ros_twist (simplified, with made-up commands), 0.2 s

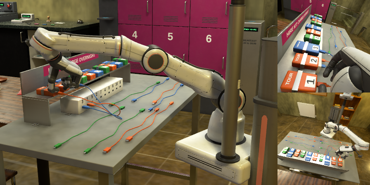R 570 474 959, 30 2 -95, 11 -99 1, 10, tips 24 44 154, 25 90 157, 9 61 103, -14 58 89, -31 56 81. Base. Camera -793 1290 1401, 71 -65 -28, -68 -73 0

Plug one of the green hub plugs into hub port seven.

twist: {linear: {x: -0.087, y: -0.150, z: 0.095}, angular: {x: 0.00, y: 0.28, z: -0.18}}
gripper: {position: 0.011}
thumb: {thumb_x: 0.000, thumb_y: 0.000, thumb_z: 0.000}
index: {index_x: 0.000, index_y: 0.000, index_z: 0.000}
middle: {middle_x: 0.001, middle_y: -0.003, middle_z: 0.008}
ring: {ring_x: 0.000, ring_y: -0.002, ring_z: 0.005}
little: {little_x: 0.000, little_y: 0.000, little_z: 0.000}
cmd_vel: {linear: {x: 0.000, y: 0.000}, angular: {z: 0.00}}
